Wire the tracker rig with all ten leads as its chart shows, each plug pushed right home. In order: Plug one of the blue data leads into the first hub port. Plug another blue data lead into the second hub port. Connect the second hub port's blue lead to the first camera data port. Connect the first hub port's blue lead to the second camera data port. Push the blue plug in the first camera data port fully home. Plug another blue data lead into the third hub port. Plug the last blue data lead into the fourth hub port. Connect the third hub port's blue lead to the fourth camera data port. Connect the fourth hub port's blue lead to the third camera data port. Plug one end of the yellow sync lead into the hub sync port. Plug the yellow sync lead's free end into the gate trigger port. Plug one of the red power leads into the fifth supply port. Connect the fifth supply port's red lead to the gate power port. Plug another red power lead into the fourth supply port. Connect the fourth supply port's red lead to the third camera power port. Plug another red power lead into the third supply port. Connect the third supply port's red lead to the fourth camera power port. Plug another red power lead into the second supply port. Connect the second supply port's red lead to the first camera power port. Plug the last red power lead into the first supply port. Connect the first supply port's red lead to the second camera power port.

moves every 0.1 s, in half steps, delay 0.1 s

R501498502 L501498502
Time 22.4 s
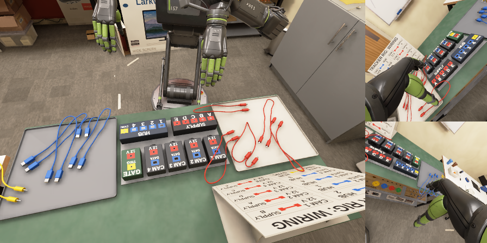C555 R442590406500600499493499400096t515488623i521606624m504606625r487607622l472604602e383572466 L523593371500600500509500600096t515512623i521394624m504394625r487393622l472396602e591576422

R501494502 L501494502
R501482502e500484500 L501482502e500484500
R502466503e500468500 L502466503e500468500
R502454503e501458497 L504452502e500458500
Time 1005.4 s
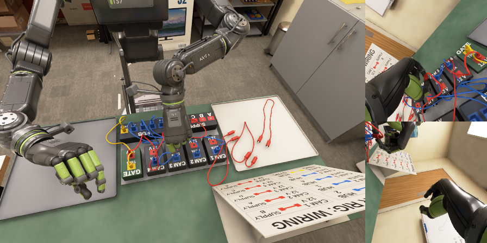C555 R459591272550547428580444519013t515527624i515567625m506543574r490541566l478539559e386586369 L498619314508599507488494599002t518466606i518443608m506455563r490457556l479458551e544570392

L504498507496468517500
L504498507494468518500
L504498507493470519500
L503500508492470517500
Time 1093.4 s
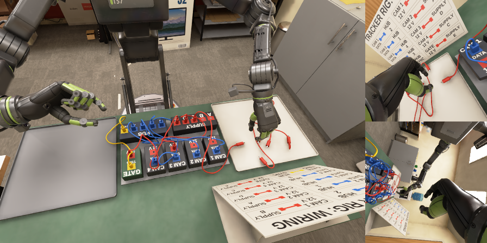C555 R453582313592531475532478592013t515527624i515567625m506543574r490541566l478539559e372578368 L571631331507600502469500595014t515474624i515432625m507457574r490460566l479461559e576570428

hold
hold
hold
Lt500502501i500497501
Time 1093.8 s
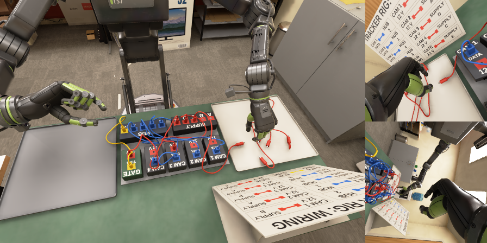C555 R453582313592531475532478592013t515527624i515567625m506543574r490541566l478539559e372578368 L570632331506600502468500595014t515474624i515432625m507457574r490460566l479461559e575570428

Lt500512502i499487502
Lt500525501i500473501
Lt500533499i500468498
Lt500527496i501476496
Lt500516497
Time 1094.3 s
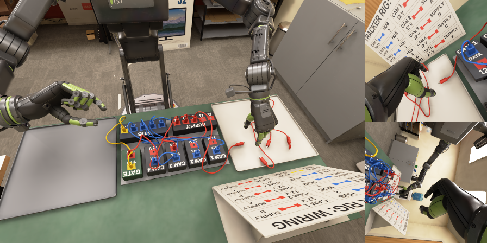C555 R452582313592531475532478592013t515527624i515567625m506543574r490541566l478539559e372578368 L570632331506600502469500595050t515497626i515406627m507457574r490460566l479461559e575570428

hold
hold
hold
L497500502t500489501i500515501
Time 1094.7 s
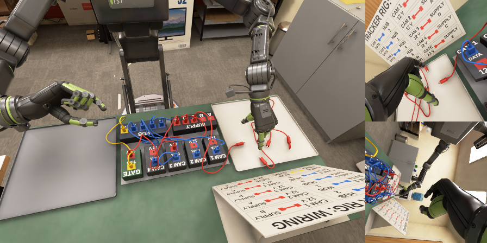C555 R453582313592531475532478592013t515527624i515567625m506543574r490541566l478539559e372578368 L570632331506600502469500595071t515512623i515395624m507457574r490460566l479461559e575570428

L497502502t500484501i499518498
L494508501t500485499i500516495
L491512501502502499500t500489493i501514483
L491514501t500488486i501511486
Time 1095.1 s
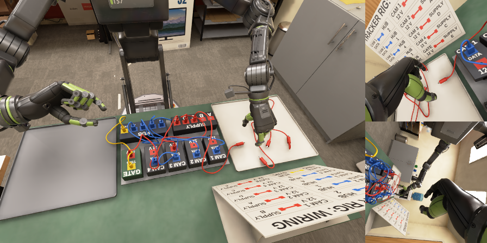C555 R453582313592531475532478592013t515527624i515567625m506543574r490541566l478539559e372578368 L569633331506600502469500595048t515497624i515413622m507457574r490460566l479461559e575571428

L493512500t501490485i501510490
L493514500499500498500t501489488i501510497
L492514503t502489494i501506499
L492514503t501491498i501505500
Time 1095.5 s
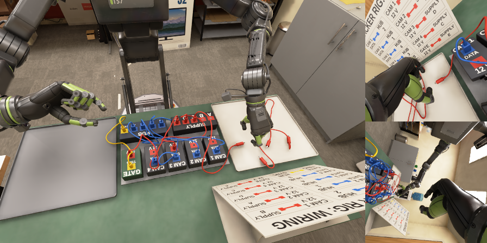C555 R453582313592531475532478592013t515527624i515567625m506543574r490541566l478539559e372578368 L568637330507600502469500595024t516482607i517429608m507457574r490460566l479461559e574573427

L491512501t500497500i500504500
L493514500500502500500
L493514500t500501500i500502500
L491514501t500497500
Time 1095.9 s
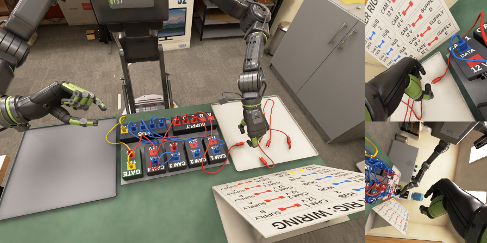C555 R452582313592531475532478592013t515527624i515567625m506543574r490541566l478539559e372578368 L566640330507600502470500595017t517476607i517433608m507457574r490460566l479461559e573574426

L491514501499500498500t501496500
L491514501t500500499i500501500
L493512500t500498499i500504499m500500499r500500499l500500499
L494514501502502499500t500500499i500501500m499500500r500500499l500500501
